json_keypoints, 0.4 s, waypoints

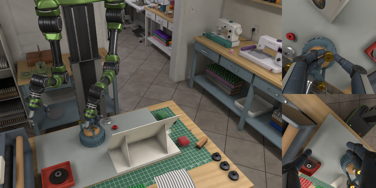R 441 -421 1071, -1 0 -100, -68 73 1, 90, tips 0 -54 146, 12 53 146, -12 53 147. L 581 -143 1002, -1 0 -100, 57 -82 -1, 20, tips 0 20 146, 12 -18 146, -12 -17 147. Base. Camera 1696 -336 1971, -76 35 -55, 42 91 0
{"right": {"points": [442.4, -421.5, 1190.7, 478.6, -461.3, 1070.3, 404.2, -380.9, 1071.2], "thumb": [0.0, -54.0, 145.6], "index": [11.5, 52.6, 146.3], "middle": [-11.5, 52.8, 146.7]}, "left": {"points": [581.8, -143.1, 1121.6, 592.0, -159.0, 1001.4, 569.1, -126.0, 1001.8], "thumb": [0.0, 19.8, 145.6], "index": [11.5, -17.8, 146.3], "middle": [-11.5, -17.2, 146.6]}, "base": [0.0, 0.0, 0.000]}

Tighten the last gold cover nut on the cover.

{"right": {"points": [442.1, -421.0, 1191.0, 478.5, -460.9, 1070.6, 403.8, -380.2, 1071.5], "thumb": [0.0, -54.3, 145.6], "index": [11.5, 52.1, 146.1], "middle": [-11.5, 53.1, 146.7]}, "left": {"points": [580.5, -143.7, 1121.6, 584.8, -152.6, 1001.5, 576.4, -132.5, 1001.7], "thumb": [0.0, 12.8, 143.3], "index": [11.5, -13.0, 145.2], "middle": [-11.5, -12.7, 144.8]}, "base": [0.0, -0.2, 0.000]}
